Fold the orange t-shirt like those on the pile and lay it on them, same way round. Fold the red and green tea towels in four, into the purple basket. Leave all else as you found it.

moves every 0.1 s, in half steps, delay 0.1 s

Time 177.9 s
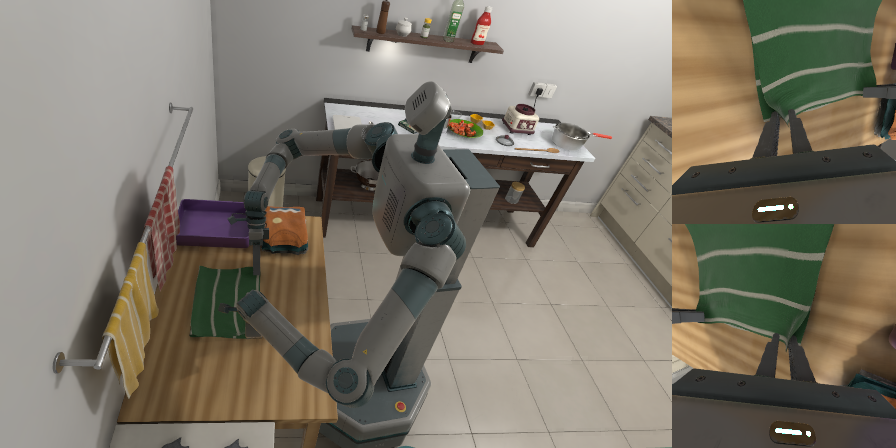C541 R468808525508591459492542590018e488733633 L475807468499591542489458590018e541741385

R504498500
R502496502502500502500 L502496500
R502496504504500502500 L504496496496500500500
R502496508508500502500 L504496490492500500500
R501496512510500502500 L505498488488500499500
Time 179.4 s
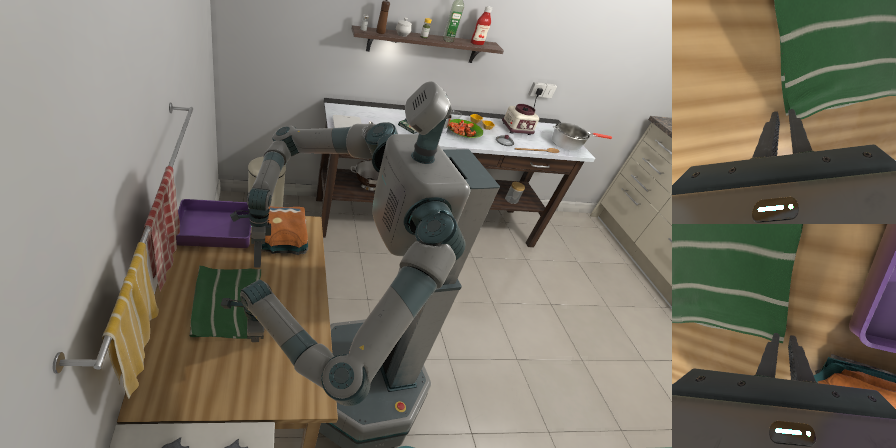C541 R467806537502598482490518598018e484727631 L476806456498598518489482598018e537735384

R492454508514500503500 L495454488486500501500
R492452502512500503500 L494452494486500501500
R492452500512500503500 L492452498486500501500
R492452496512500505500 L490452502488500501500
R492454494512500503500 L490454504488500503500
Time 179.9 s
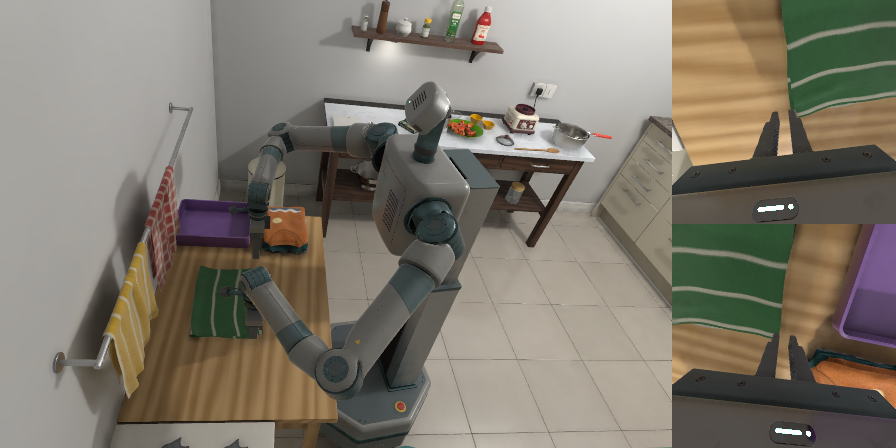C541 R465797539500600491490509599018e480723628 L475797454498600508489492599018e533731385

R492456490512500503500 L490456506488500503500
R493462488510500504500 L490462508490500502500
R496470490 L492470510492500500500
R498482492504500502500 L496480508
R500490496
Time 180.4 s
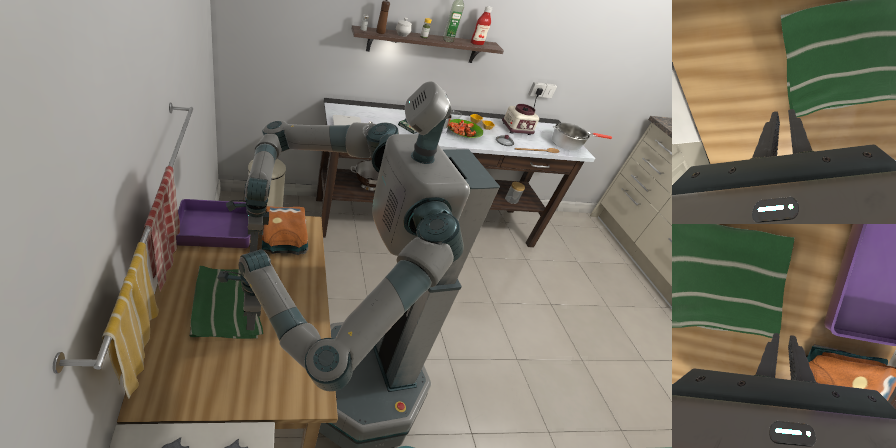C541 R463789537497600499490501599018e475719622 L472789455497600500489499599018e526727388

hold
hold
R502498500 L502498500
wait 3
R494498490500500502518 L502500502500500502518
R483498481500500504500 L502500504500500504500
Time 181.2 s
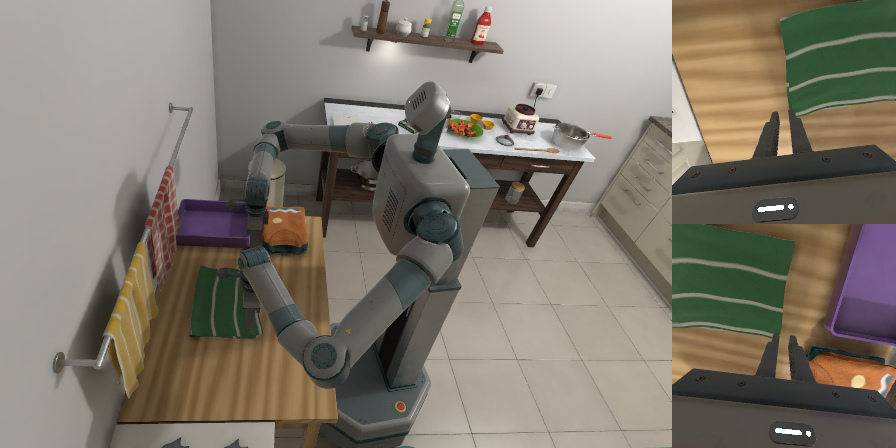C541 R463788536497600500489500599018e475719621 L472788456497600499489500599018e525727389

R468498463500500506500 L504500508502500506500
R456498450498500508500 L504500510502500508500
R445498434498500510500 L505502512504498510500
R439498423499498512500 L505504514505498512500e510504494
R436498417499498512500 L507506514505498512500
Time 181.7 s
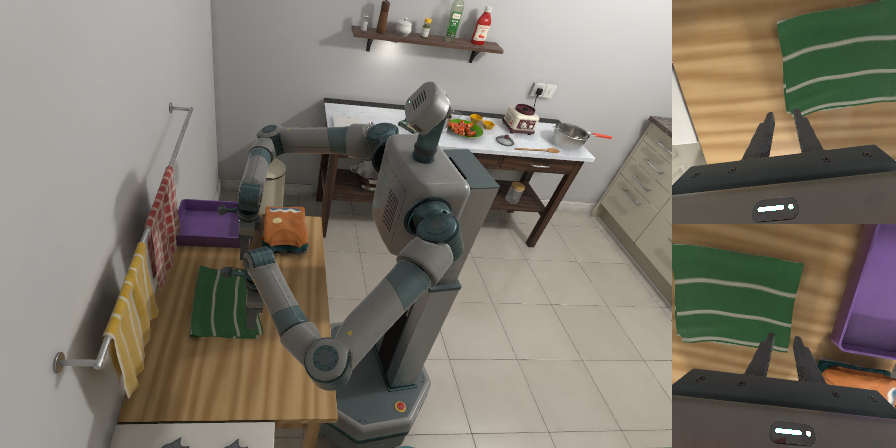C541 R455788527492600499490500599036e472719613 L472788458492600501489498599036e527728388

R438496413499498512500 L507508514505500512500
R444498412499500512500 L505510512505500512500
R448498410499500514500 L505512512505498512500
R452498410497500514500 L505514512505498512500
R456496410497498514500 L502514510505498512500
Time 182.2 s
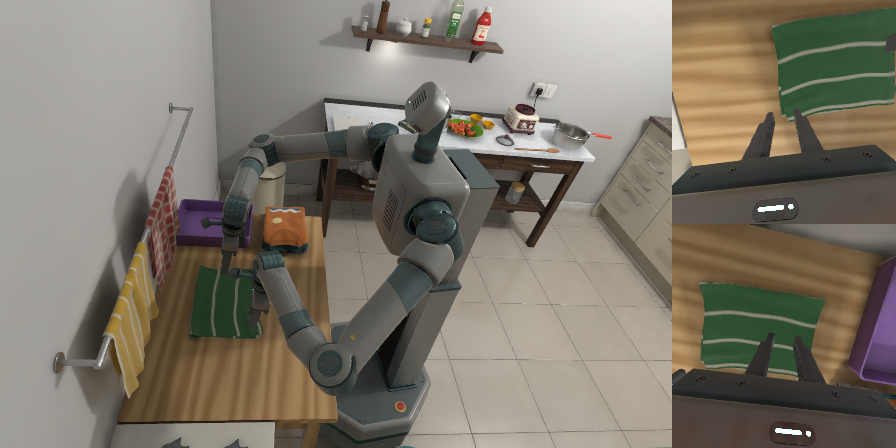C541 R442788508484599499489499599036e467719595 L473791460483598504488494599036e530730387

R464496410499498512500 L502514510505500514500
R468498407501498512500 L502516508505500514500
R475500399504500508500 L500516506505498514500
R479504391506500506500 L500516506505498512500
R483508381508500504500 L500518504
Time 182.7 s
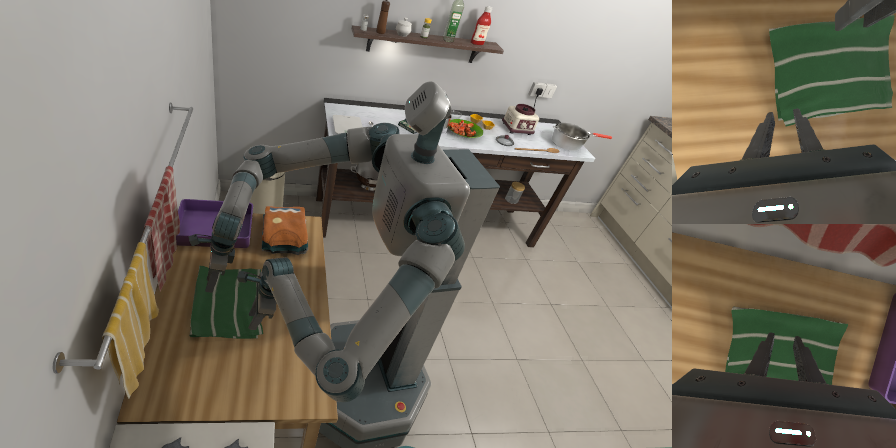C541 R434788487477597499488498599036e465718574 L473794462474596507488490599036e534734385

R485510379508500504500 L500522502502500504500
R489514386510500504500 L500526502
R492518402510500504500 L502528500
R497526430508500504500 L502530502
R498532458506500504500 L502532502
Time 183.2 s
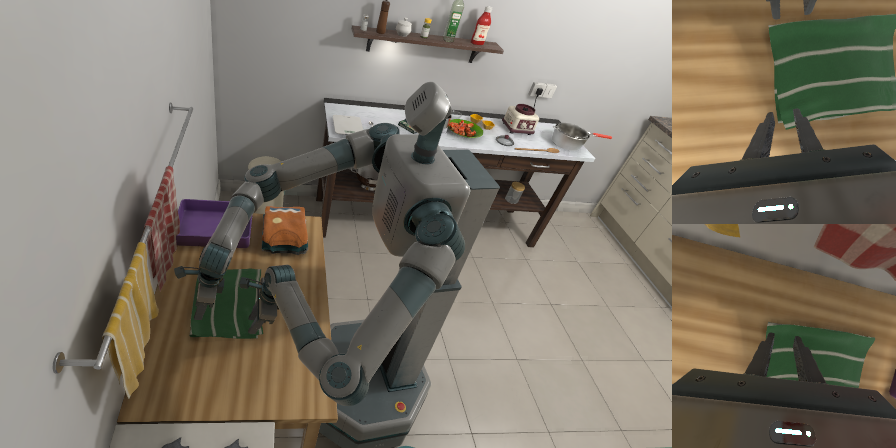C541 R431791463475597507488490599036e471717543 L473800462471595508488488599036e537737385

R499548482 L502532504
R500560496 L500530504
R502562502 L500524504
R502552504 L502518502
R500530502 L502510502
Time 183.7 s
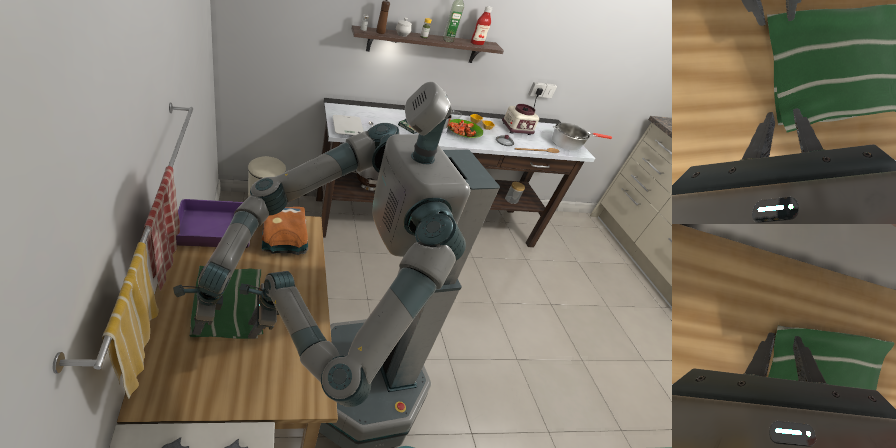C541 R430803459474596509488487599036e477722532 L472806462471595508488488599036e539740386

hold
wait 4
R502498504
L500496504
hold
R502496504
